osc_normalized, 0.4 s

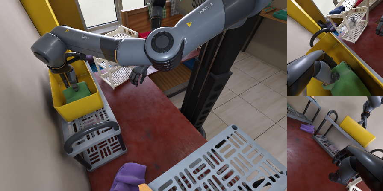R 337 -93 131, 28 12 -95, 86 41 31, 30, tips 17 23 124, 26 70 125, 6 70 124, -15 70 121. L 654 14 305, 1 26 -97, -14 96 25, 5, tips 17 -37 123, 25 -59 124, 6 -59 124, -13 -54 121. Base. Camera 500 534 743, -19 -63 -75, -94 33 -3

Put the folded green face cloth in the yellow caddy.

[0.000, 0.000, 0.000, 0.000, 0.000, 0.000, 0.37, 0.000, 0.000, 0.000, 0.000, 0.000, 0.000, 0.000, 0.000, 0.000, 0.000, 0.000, 0.000, 0.011, -0.072, -0.113, 0.072, 0.007, 0.001, 1.00, 0.000, 0.000, 0.000, 0.000, 0.000, 0.000, 0.000, 0.000, 0.000, 0.000, 0.000, 0.000, 0.000, 0.000, 0.000]
